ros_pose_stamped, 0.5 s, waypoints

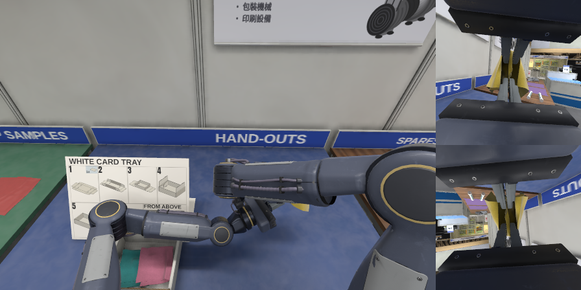R 456 -211 1077, 35 -84 -41, 92 38 0, 8. L 455 -207 1019, 35 -90 27, -93 -37 0, 2. Base. Camera 60 0 1512, 80 0 -61, 0 -100 0
right_pose: {position: {x: 0.4561, y: -0.2114, z: 1.0767}, orientation: {x: 0.467, y: 0.698, z: -0.303, w: 0.450}}
right_gripper: {position: 0.0080}
left_pose: {position: {x: 0.4552, y: -0.2073, z: 1.0190}, orientation: {x: 0.501, y: -0.339, z: 0.657, w: 0.449}}
left_gripper: {position: 0.0023}
base: {forward: 0.0000, left: 0.0000, turn_left: 0.000}

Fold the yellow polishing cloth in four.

right_pose: {position: {x: 0.4559, y: -0.2105, z: 1.1012}, orientation: {x: 0.442, y: 0.660, z: -0.338, w: 0.504}}
right_gripper: {position: 0.0053}
left_pose: {position: {x: 0.4587, y: -0.2159, z: 1.0431}, orientation: {x: 0.448, y: -0.300, z: 0.696, w: 0.474}}
left_gripper: {position: 0.0000}
